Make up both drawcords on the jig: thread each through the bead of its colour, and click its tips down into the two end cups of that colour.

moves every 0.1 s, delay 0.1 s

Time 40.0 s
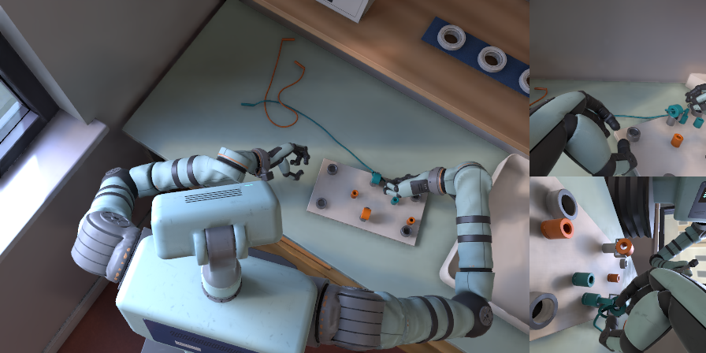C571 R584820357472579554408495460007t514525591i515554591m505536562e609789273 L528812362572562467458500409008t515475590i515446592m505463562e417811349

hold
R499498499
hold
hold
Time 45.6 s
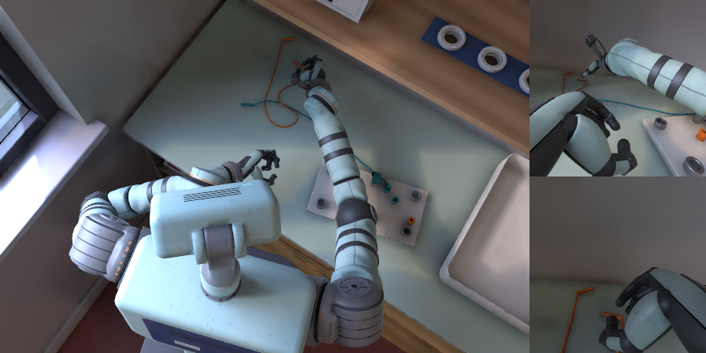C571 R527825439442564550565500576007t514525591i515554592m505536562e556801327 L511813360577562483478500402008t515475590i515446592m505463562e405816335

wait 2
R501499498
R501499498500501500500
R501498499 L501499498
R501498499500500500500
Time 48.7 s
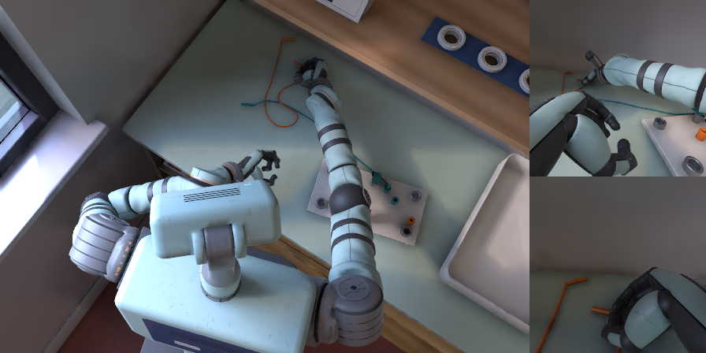C571 R529835445442564550565500576000t515530590i516545592m505536560e551793334 L512813359577562483478500402008t515475590i515446592m505463562e405816335

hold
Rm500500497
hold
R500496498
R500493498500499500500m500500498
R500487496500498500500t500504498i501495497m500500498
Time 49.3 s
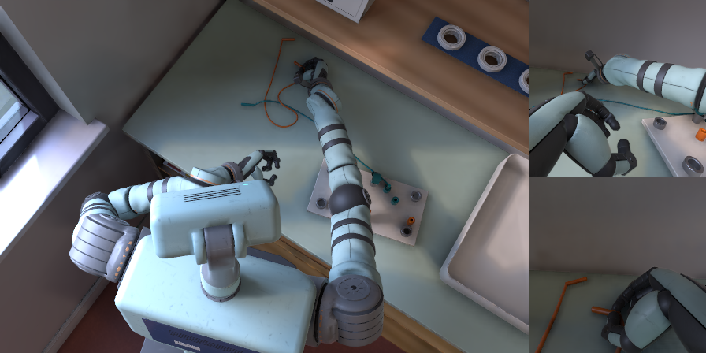C571 R529835445442564550565500576000t515530590i516545592m505536556e551793334 L512813359577562483478500402008t515475590i515446592m505463562e405816335

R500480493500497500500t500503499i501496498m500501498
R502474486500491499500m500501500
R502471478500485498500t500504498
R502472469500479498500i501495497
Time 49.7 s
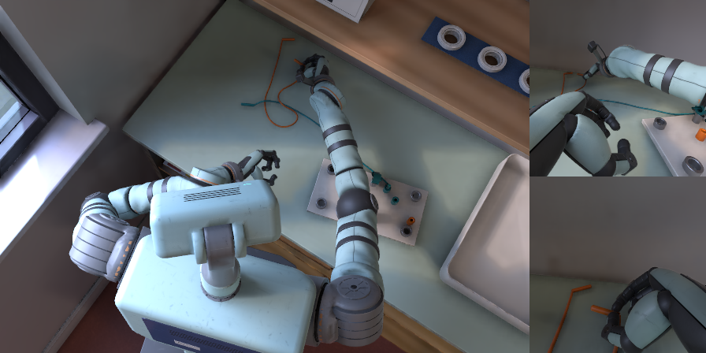C571 R529828442439565545559500580000t515530591i516545592m505537554e557795331 L512813359577561482478500402008t515475590i515446592m505463562e405816335

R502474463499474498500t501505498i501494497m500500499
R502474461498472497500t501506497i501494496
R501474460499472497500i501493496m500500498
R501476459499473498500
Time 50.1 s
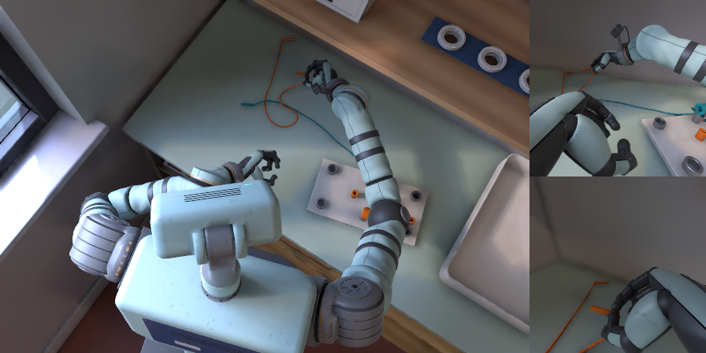C571 R530817427430568521528499596000t515530591i516544592m505537554e575795324 L512813359577562482478500402008t515475590i515446592m505463562e405816335

R501480456499474498500t500507497
R501489451499475498500
R501497446499477499500
R500502443500478499500
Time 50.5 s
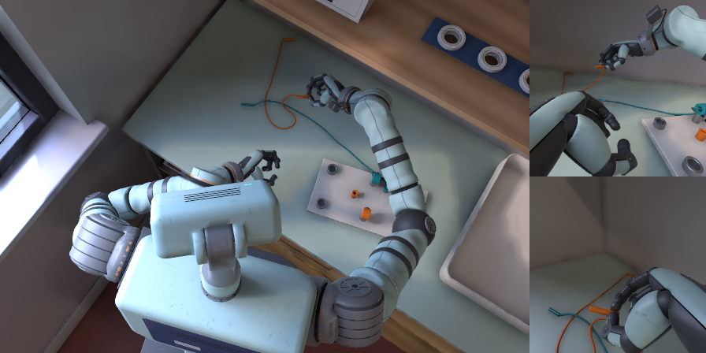C571 R531810407430572494491499600000t515530591i517544592m505537553e587792317 L512813359577561482478500402008t515475590i515446592m505463562e405816335

R500506441500479499500
R500507440500479499500
R500507441500480499500
R501507441499481499500
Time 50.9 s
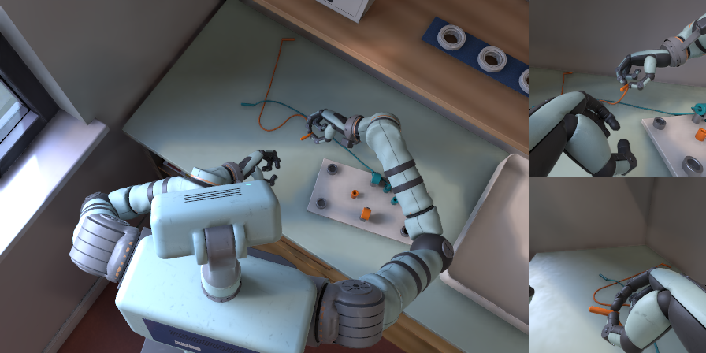C571 R531812381437573474461499592000t515530591i517544592m505537553e595795304 L512813359577562482478500402008t515475590i515446592m505463562e405816335

R503507441499484499500
R507506441499488499500
R511506441499492500500
R514506442
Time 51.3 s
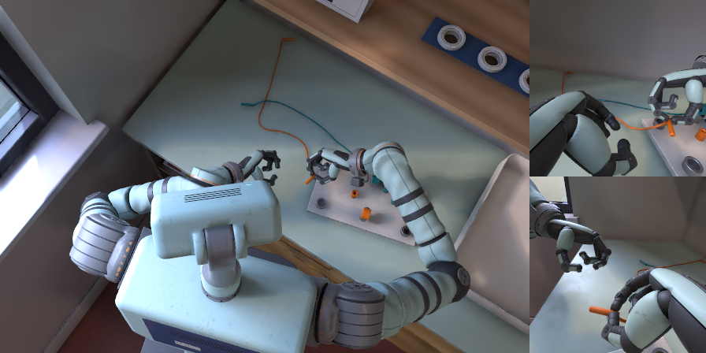C571 R533816355446575461441500581000t515530591i517544592m505537553e603795289 L512813359577562482478500402008t515475590i515446592m505463562e405816335

R517505443e511492442
R524504448499503500500e508487438
R532504456499508501500e505480437
R542503466499514501500e500477437
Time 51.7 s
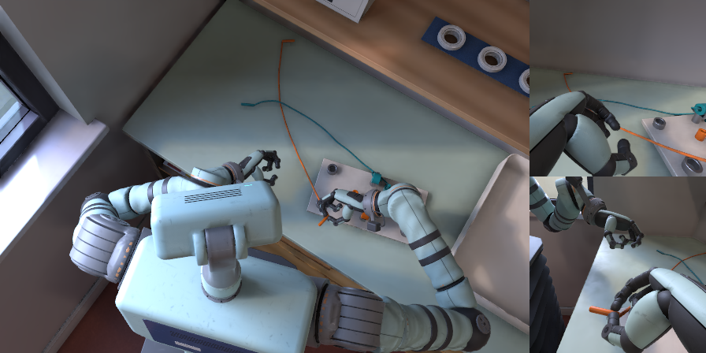C571 R542818331446575461440499580000t515530591i517544592m505537553e608790263 L512813359577562482478500402008t515475590i515446592m505463562e405816335

R551501473499519502500e493478440
R556500477499521502500e488481446 L504499497
R557500480498522502500e485485454 L511499494501501500500
R555501484498523502500t502507497 L521500490502501500500
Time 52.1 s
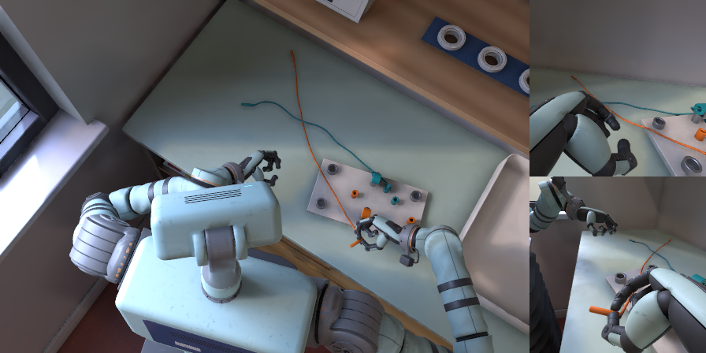C571 R563819318436573475463499593000t515530591i517544592m505537553e606781236 L513813359577561482478500402008t515475590i515446592m505463562e406816335

R551501490499524502500 L530501486503502501500
R541502503500524503500 L536501482503503501500e537507499
R527503517500524504500 L539501481503503501500e539505499
R508503528499524503500 L541502481503503500500e541504497
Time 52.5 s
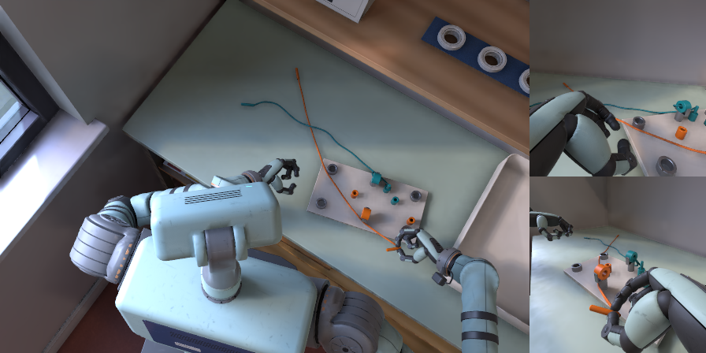C571 R584820316428569498497499600000t515530591i517544592m505537553e600779224 L526814353576563482475503403008t515475590i515446592m505463562e419820334

R491504533499523500500 L541502480503503500500e541502496
R479504529500520496500 L538501480503503501500e538499496
R474502522500515495500 L533500483e532497496
R479499513500510497500 L523500488502502500500
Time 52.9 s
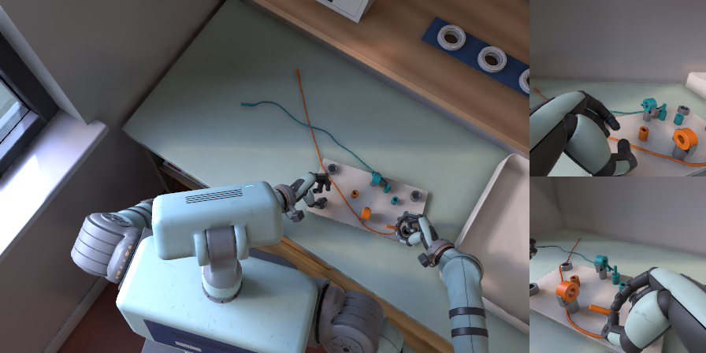C571 R582822329431569520529501596000t515530591i517544592m505537553e600780226 L544815345574565482470507405008t515475590i515446592m505463562e437821333

R488498507501505498500 L514499492
R494498503t502506497i500494496 L506499496
Rt501504498i499496497
Rt501503498i499497498m500500501
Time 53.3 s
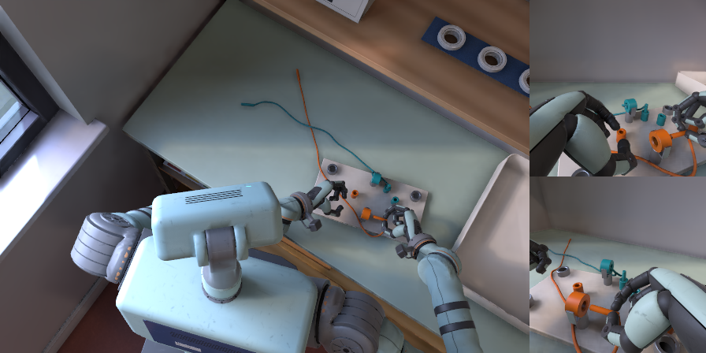C571 R576823333435571526537500593000t515530591i517544592m505537553e602780228 L552816341573565482469509405008t515475590i515446592m505463562e444820332

Rm500500502
Rm500500503 L499498499
hold
hold
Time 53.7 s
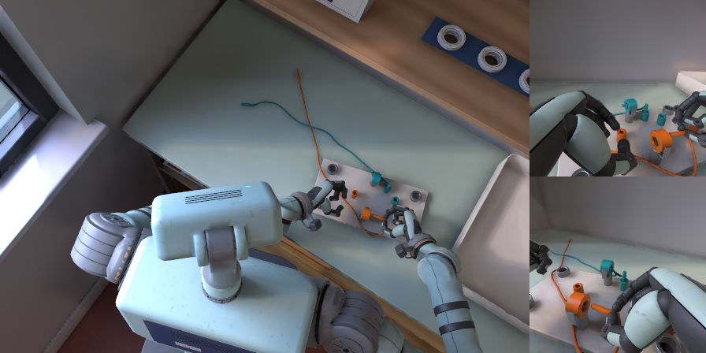C571 R576823333435571526537500593000t516529591i516544592m505537554e602780228 L552816341573565482469509405008t515475590i515446592m505463562e444820332

R498499500
hold
hold
hold
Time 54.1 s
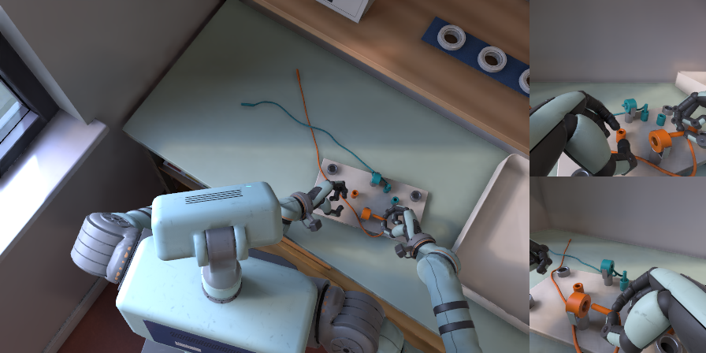C571 R576823334435571526537500593000t516529591i516544592m505537556e602780228 L552816341573565482469509405008t515475590i515446592m505463562e444820331

R497497500498499496500 L502501497
R495496501497497492500 L506504495
R492497501498497492500 L509506493
R489498502498498494500 L510507492
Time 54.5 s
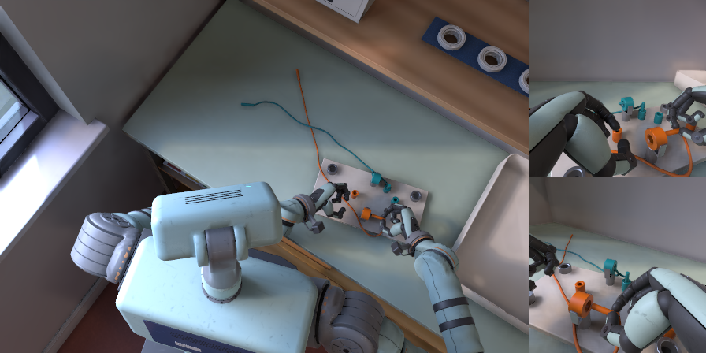C571 R575822334440577523535499594000t516529591i516544592m505537556e603779229 L554817340573565482469509405008t515475590i515446592m505463562e445820331

R487498503 L509506492
R487498503 L507503494
R489498503 L503501497
R492499502t500502499
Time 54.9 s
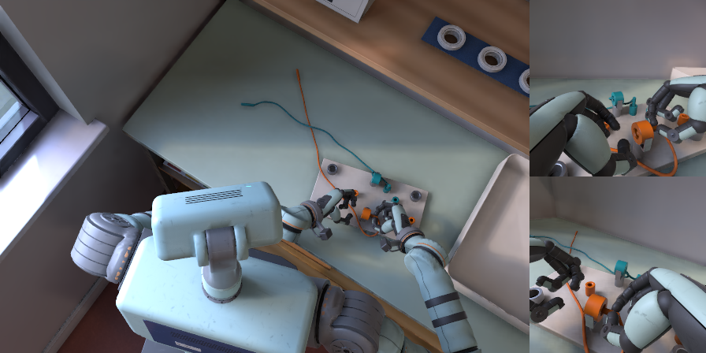C571 R570823335443579521534500594000t516529591i516544592m505537556e603783232 L558820337573565482469509405008t515475590i515446592m505463562e448820328

Rt500501500i500499500
Rt500499500i500501500
Ri500502500
Rt500497500i500502500
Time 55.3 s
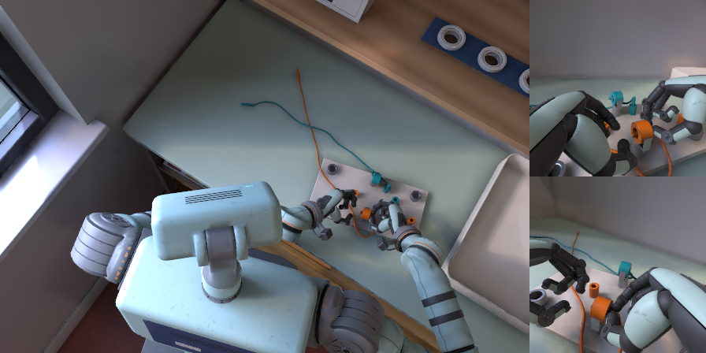C571 R569823336442579521534499594000t516529591i516545592m505537556e602784232 L558820337573565482469509405008t515475590i515446592m505463562e448820328

Rt500494500i499508500m500500502
Rt499497500m500501503
Rt499499500i499505499m500501503
Rm500500502
